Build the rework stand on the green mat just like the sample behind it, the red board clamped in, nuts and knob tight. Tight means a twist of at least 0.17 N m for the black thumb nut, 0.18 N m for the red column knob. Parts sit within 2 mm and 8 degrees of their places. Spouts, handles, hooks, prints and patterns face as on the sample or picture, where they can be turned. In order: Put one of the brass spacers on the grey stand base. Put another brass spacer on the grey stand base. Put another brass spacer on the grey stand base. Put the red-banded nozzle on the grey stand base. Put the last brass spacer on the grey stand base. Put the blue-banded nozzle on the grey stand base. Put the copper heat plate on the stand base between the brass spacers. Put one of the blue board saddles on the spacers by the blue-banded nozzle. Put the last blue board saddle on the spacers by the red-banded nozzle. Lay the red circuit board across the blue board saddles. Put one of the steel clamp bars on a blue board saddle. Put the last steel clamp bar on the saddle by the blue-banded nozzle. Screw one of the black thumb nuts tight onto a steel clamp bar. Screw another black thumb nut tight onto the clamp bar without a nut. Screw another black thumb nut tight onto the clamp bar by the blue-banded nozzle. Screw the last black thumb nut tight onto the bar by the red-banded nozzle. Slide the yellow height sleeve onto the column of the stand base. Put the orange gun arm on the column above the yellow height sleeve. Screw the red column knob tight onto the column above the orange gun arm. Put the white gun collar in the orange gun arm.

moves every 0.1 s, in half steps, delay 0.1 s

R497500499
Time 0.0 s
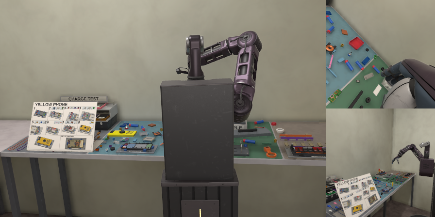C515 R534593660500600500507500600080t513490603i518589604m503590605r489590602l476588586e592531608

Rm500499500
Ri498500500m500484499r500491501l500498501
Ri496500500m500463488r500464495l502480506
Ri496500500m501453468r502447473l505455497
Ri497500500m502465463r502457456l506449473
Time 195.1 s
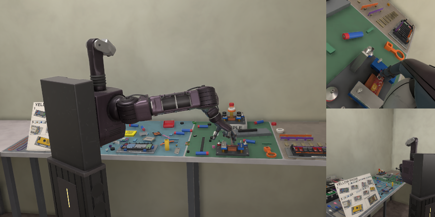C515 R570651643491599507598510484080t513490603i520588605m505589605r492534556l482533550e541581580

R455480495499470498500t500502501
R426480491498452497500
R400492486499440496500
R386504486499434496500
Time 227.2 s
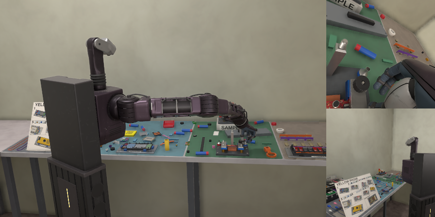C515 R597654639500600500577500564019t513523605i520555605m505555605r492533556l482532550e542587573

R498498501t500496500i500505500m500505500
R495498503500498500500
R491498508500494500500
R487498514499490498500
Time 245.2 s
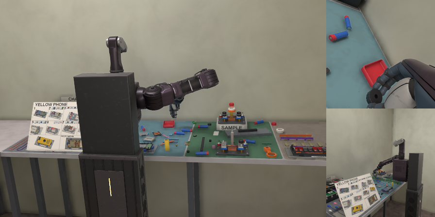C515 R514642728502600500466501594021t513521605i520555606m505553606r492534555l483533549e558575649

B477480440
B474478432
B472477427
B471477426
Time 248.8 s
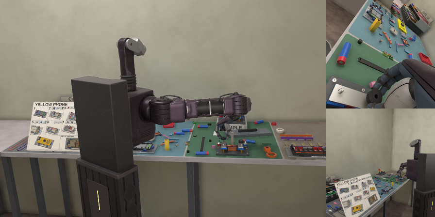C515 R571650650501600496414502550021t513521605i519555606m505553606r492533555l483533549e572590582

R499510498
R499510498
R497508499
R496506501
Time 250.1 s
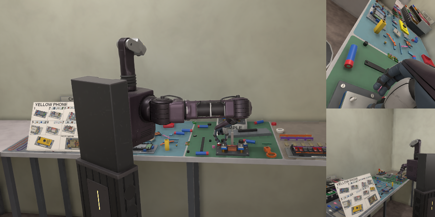C515 R567654644500600500414500551022t513520605i519555606m505554605r492533555l483533549e574592573

R530500508t500503500i500501500m500502500l500500501
R534500535e492502545
R534498552e487504562
R527500557m498492498e485508566
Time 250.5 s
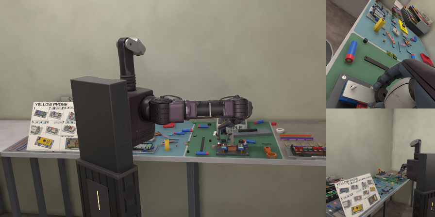C515 R573653649500600500413500550026t513522605i521562607m506561607r492533555l482533550e572593581

R511502548i499494499m499492498e485506549
R485500520i499494498m500498499e495498511
R465498492i500498499e506492477
R459496465m500501500e514490449
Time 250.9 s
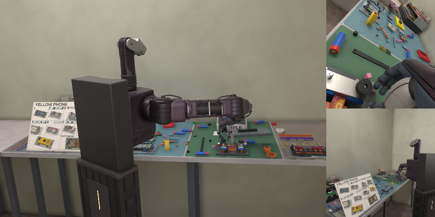C515 R572654654500600500414500550020t513522605i519555605m505555605r492533555l482533550e571593585

R464498447e514490432
R474500445t504503499e511494439
R488498455t507508499e506492452
R512498482t503504499
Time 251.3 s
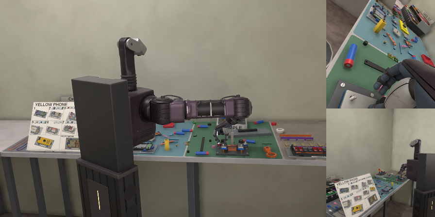C515 R567654644501600500414501551020t512523604i520555605m505555605r492533555l482533550e574591574

R530500508t501501500
R537502535
R536498553t499499500m500499500
R527502557m499492498
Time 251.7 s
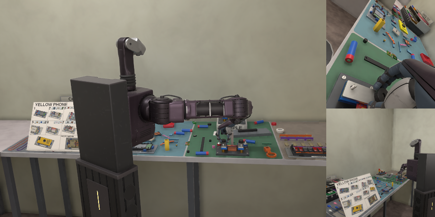C515 R573653649500600500413500550025t513523604i521561606m506560606r492533555l482533550e572593582

R512502545m499493498
R486500519i499494499m500499500
R465498492i500499500
R459496465e514488449
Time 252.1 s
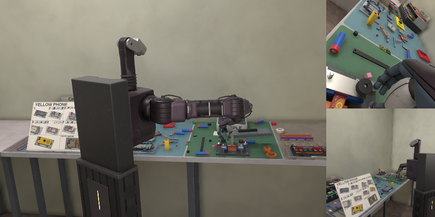C515 R572654654500600500414500550019t513523604i520555605m505555605r492533555l482533550e571594585

R462498448e514482437
R474500445
R488498455t508507500
R512498482t503504500
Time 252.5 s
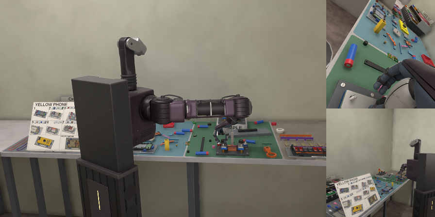C515 R567654644501600500414501551021t512522604i520555605m505555605r492533555l482533550e574591574

R530500508
R536500534t499500500
R535498551
R527502557m498491498
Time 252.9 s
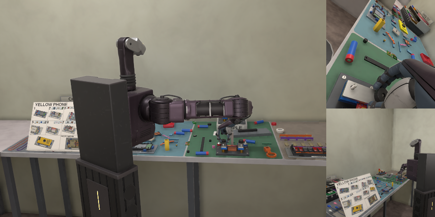C515 R573653649500600500413500550025t513523605i522561606m506561607r492533555l482533550e572593581

R511502548m499492498
R485500520i498493499m500498499
R465498492i500498500m500501500e506486477
R459496465
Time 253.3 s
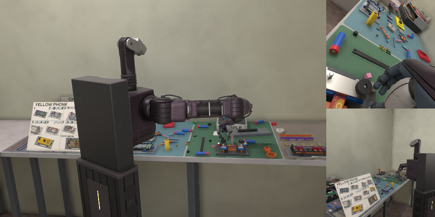C515 R572654654500600500414500550019t512523605i520555605m505555605r492533555l482533550e571593585

R462498448i500501500
R474500445t505502500
R488498455t509508500
R512498479
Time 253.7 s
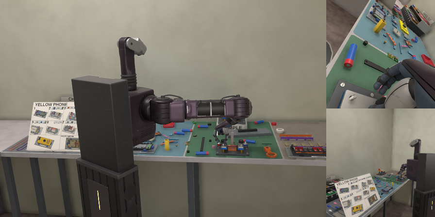C515 R567654644501600500414500551021t512522605i520556605m505556605r492533555l482533550e574591574

R530500508t501501500
R537500535t499500500
R535498554t499499500
R526502555m498491498
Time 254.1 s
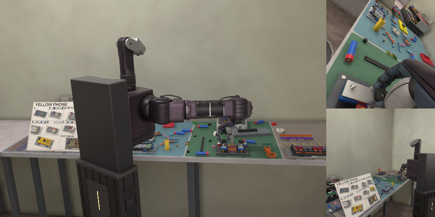C515 R573653649500600500413500550025t513524605i521562606m506561606r492533555l482533550e572593581

R513502547i499493499m499493498e487502555
R501500526i499494499m500498500
Ri500498500
Ri500501500m500501500
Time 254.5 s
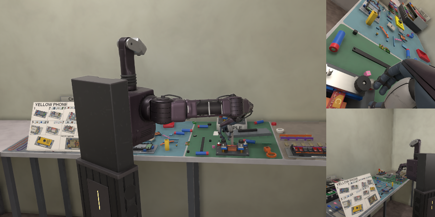C515 R575654656500600500414500550019t513523605i520555605m505555605r492533555l482533550e570594589

Ri500501500
R496500501
R481500494
R466500482
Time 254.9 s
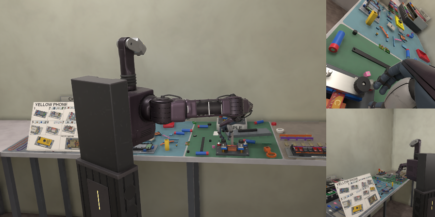C515 R574654655500600500414500551020t513523605i520556605m505555605r492533555l482533550e571593587

R461498464
R465498449
R474500445
R487498453t508507499e506490452
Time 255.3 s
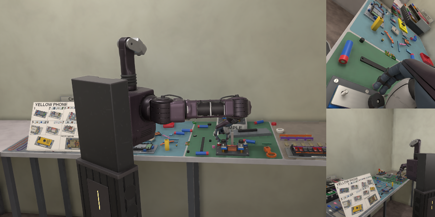C515 R568654646501600500414500551023t510520605i520556605m505556605r492533555l482533550e574592576

R511498480
R530500508t501501500
R537502535t499500500
R536498553
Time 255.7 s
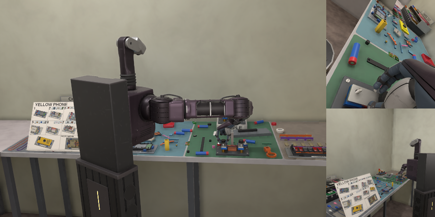C515 R572654646500600500413500550023t513523604i520556605m507563607r492533555l482533550e573592578

R527500557m499492498
R510502546502502499500i498493499m499493498
R485502520i499493499m500498500
R465498492i500498500
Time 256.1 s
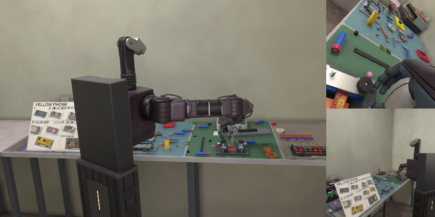C515 R574654655500600500414500551019t512523604i520555605m505555605r492533555l482533550e571594587

R459496465m500501500e514482449
R462498448i500501500m500501500
R474500445t505502500
R487498453t509507500
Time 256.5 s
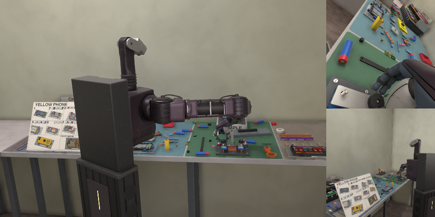C515 R568654646500600501414500551023t510519605i520555605m505556605r492533555l482533550e574591576

R511498480t505505500
R530498508t501501500
R537500535
R536500553
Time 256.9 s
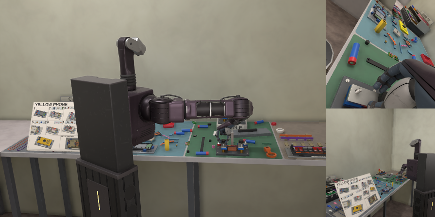C515 R572654646500600500414499550023t514523604i520555605m507563607r492533555l482533550e573593578

R526502555m498491498
R510502546t499500500
R485500520i499493499m500498500e497492517
R465498492i500498500m500501500
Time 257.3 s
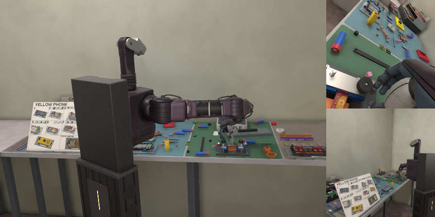C515 R574654655500600500414500551019t513523604i520555605m505555605r492533555l482533550e571594587

R459496465i500500501
R464498447i500501500
R476500444t505502500
R487498453t509507500
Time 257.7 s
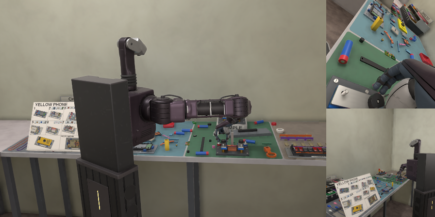C515 R568654646500600501414500551025t509518605i520555605m505556605r492533555l482533550e574592575

R509498482t507508499
R528498510t502503500
R537500535t499500500
R536498553
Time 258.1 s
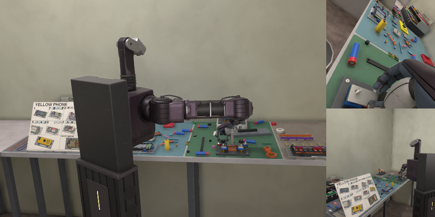C515 R571654646500600500414499550022t514524604i520555605m506563607r492533555l482533550e573593577

R526502555m499492498e485504566
R510502546m500494499
R486500519i499494499m500498500
R465498492i500499500
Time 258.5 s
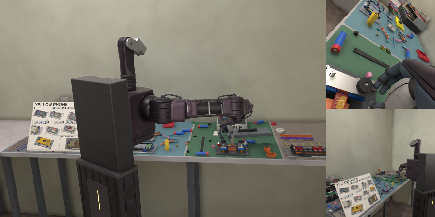C515 R574654655500600500414500551019t513523604i520555605m505555605r492533555l482533550e571593587

R459496465m500501500
R462498448
R474500445t505502500
R487498453t509508500
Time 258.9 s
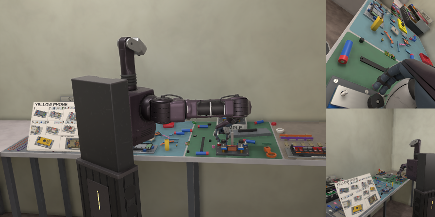C515 R568654646500600501414500551026t509517605i520555605m505556605r492533555l482533550e574592575

R511498480t507508499
R530500508t502502499e498500518
R537500535t499500500e494504551
R536498553e488506567
